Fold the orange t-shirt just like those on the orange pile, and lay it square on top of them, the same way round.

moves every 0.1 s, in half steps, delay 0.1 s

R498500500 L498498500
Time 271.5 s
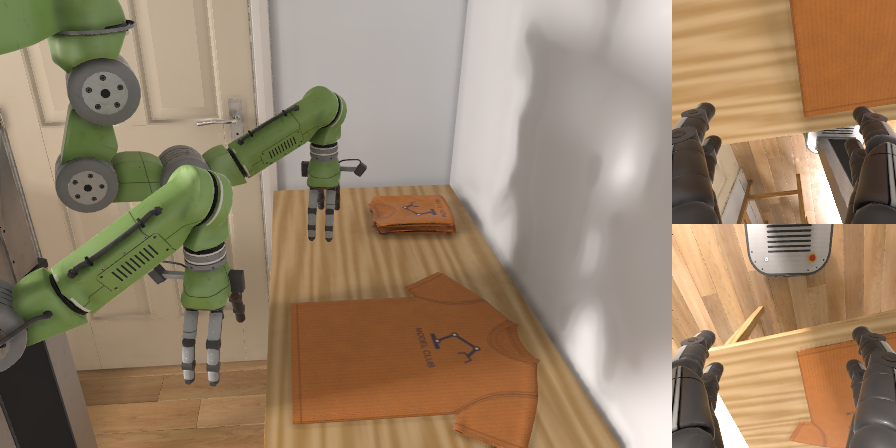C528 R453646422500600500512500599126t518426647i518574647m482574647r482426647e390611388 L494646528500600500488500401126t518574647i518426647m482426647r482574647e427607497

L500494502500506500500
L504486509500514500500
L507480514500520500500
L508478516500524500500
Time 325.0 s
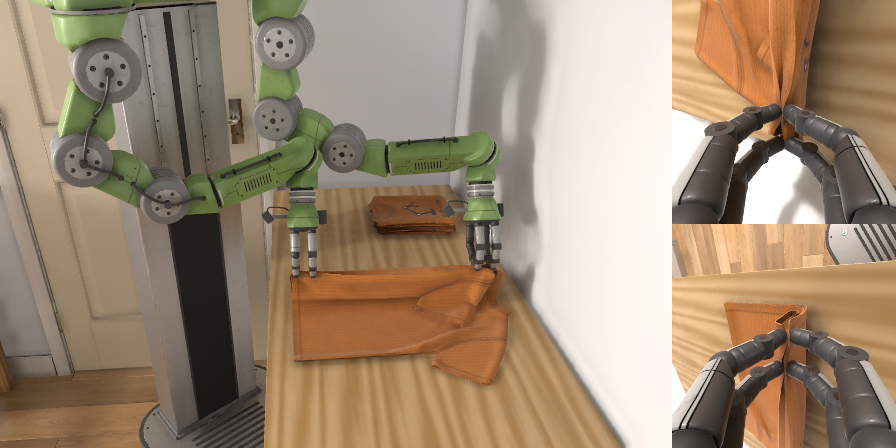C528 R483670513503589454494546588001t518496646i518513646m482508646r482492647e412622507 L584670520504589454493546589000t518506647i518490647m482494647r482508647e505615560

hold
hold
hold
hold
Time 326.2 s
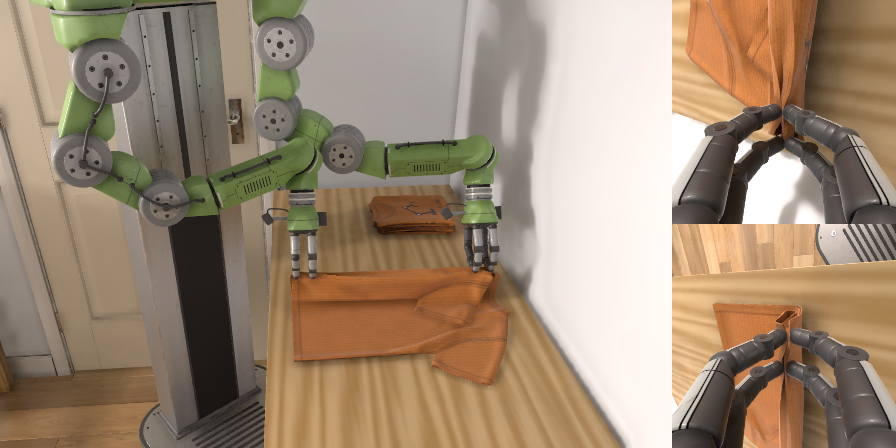C528 R483673514502592462493538592001t518496646i518513646m482508646r482492647e411623506 L584674523504589454493546589000t518506647i518490647m482494647r482508647e505617561

R494518515514500501500 L495522521502500500500
R496520517515500499500 L495522521
R495524519515500499500 L497522522
R495526521514500501500 L497522522502500500500
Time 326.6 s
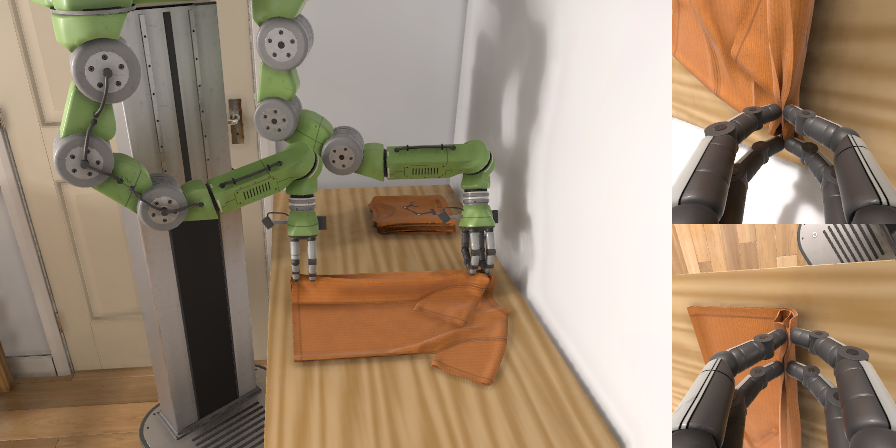C528 R483677518502595470493530595001t518496646i518513647m482508646r482492646e411625506 L583679527503589455493545589000t518506647i518490647m482494647r482508647e505618562

R496528524512500501500 L497520520504500499500
R496530524508500500500 L495522519
R497528522506500499500 L496522517
R495528519506500499500 L496518516502500500500
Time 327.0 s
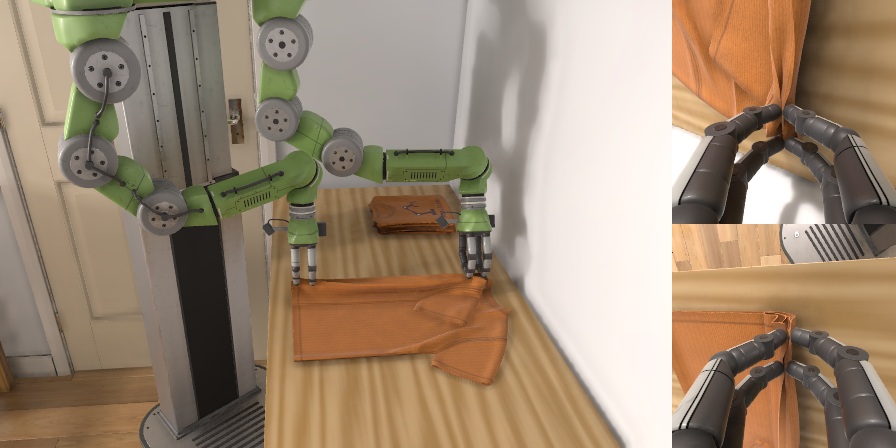C528 R482683523501598478493522597001t518496646i518513647m482508646r482492646e411628506 L583684531503590456493544590000t518506647i518490647m482494647r482508647e504619563

R496526517506500499500 L496516516504500501500
R496522516506500499500 L497514514
R496512509 L498508508
R497502503
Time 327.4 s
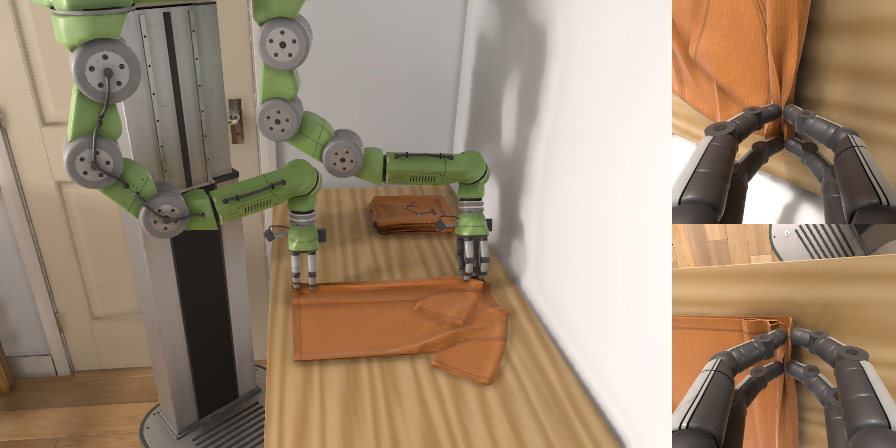C528 R482689527501598482493518598001t518496646i518513647m482508646r482492646e411629506 L583688534503591458493542590000t518506647i518490647m482494647r482508647e505620563

hold
hold
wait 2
L500498500
hold
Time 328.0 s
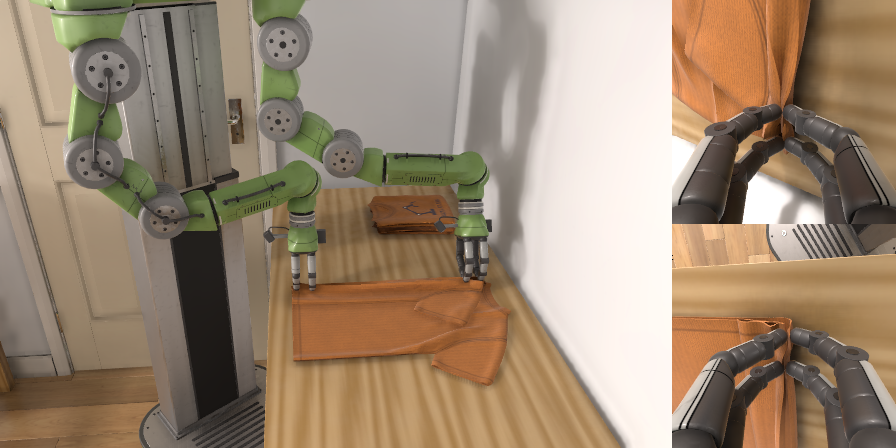C528 R482689527501598482493518598001t518496646i518513647m482508646r482492646e411630506 L583688534503591458493542590000t518506647i518490647m482494647r482508647e505620563

hold
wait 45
R498500501500498498500t500525484i500461475m500462474r500537474 L496498501t500472482i500539472m500538471r500461472
R497500503t500513491i500473485m500476485r500523485 L495498503t500484490i500526484m500524484r500475484
Rt500493499i500496497m500499497r500500497 L495498503500500498500t500505498i500502496m500499496r500500496
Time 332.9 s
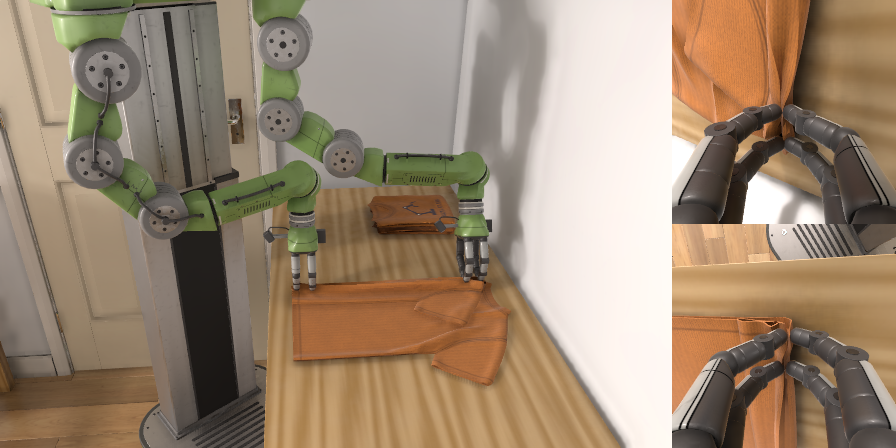C528 R482689527502598483493518598001t518496646i518513647m482508646r482492646e411630506 L583688535503591458493542590000t518506647i518490647m482494647r482508647e505620563

R498500501502500500500t500482501i500509500m500514500r500486500 L498498501t500516500i500488500m500484500r500514500
Rt500481501i500512500m500516500r500484500 Lt500518500i500485500m500482500r500516500
R498498500500500500500t500483501i500515501m500516501r500483501 Lt500515501m500483502r500516502
R498496501t500494501i500506501m500507501r500493501 L498496501t500505500i500493500m500493500r500507500
